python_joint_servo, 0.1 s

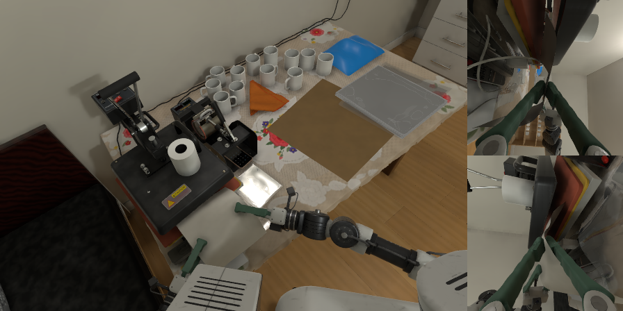R joints 66 -4 -75 75 -12 -1 -74, 480 345 930, 16 98 -12, 31 -17 -94, 1. L joints -21 68 -37 117 68 18 -50, 351 450 908, 98 -19 -3, 1 -10 100, 1. Torso joints 448. Camera 95 205 1779, 57 19 -80, 17 -98 -11
right.servo_j([1.159, -0.071, -1.301, 1.309, -0.210, -0.011, -1.295])
right.gripper.move(0.001)
left.servo_j([-0.366, 1.191, -0.643, 2.049, 1.186, 0.316, -0.879])
left.gripper.move(0.001)
torso.move(0.448)

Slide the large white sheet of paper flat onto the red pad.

right.servo_j([1.194, -0.060, -1.286, 1.373, -0.226, -0.062, -1.275])
right.gripper.move(0.000)
left.servo_j([-0.402, 1.240, -0.625, 2.108, 1.233, 0.311, -0.889])
left.gripper.move(0.000)
torso.move(0.428)
